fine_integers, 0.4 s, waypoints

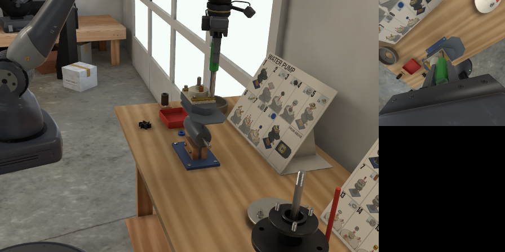R 586 -218 345, -1 1 -100, -50 -87 0, 25. Base. Camera -101 -1210 700, 47 77 -43, 86 -51 4
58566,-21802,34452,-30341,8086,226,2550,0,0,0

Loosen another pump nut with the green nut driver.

58656,-21665,34485,-30579,-6791,162,0,11,-17,0
